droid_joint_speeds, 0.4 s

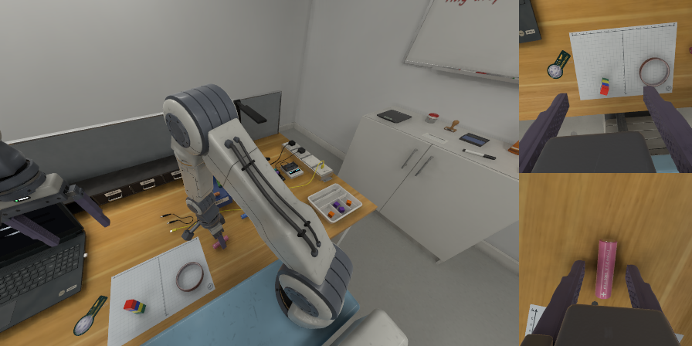R joints -23 41 126 -7 17 108, 586 -68 761, -5 -6 -100, -98 -20 6, 44. L joints 3 0 113 0 67 -3, 599 202 1055, 0 0 -100, 0 -100 0, 80. Torso joints 652. Camera 233 -42 1401, 64 -37 -67, -50 -87 0

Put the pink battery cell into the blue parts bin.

[0.00, 0.01, 0.00, 0.00, -0.01, 0.00, 0.46, 0.00, 0.00, 0.00, 0.00, 0.00, 0.00, 0.00, 0.000]
